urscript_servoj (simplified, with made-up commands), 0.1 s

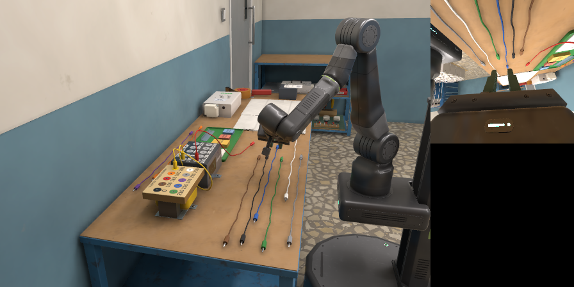R joints -43 28 100 -32 86 -29, 417 94 111, 1 -72 -70, 100 -6 8, 23. Torso joints 252. Base. Camera 288 1344 628, 26 -89 -38, -96 -27 -3
servoj([-0.7478, 0.4945, 1.7513, -0.5609, 1.5073, -0.5127])
rq_move(202)
set_torso([0.252])
set_base([0.000, 0.000, 0.0000])

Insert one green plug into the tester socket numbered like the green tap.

servoj([-0.7419, 0.5285, 1.8426, -0.6080, 1.4615, -0.5372])
set_base([0.000, 0.000, 0.0002])
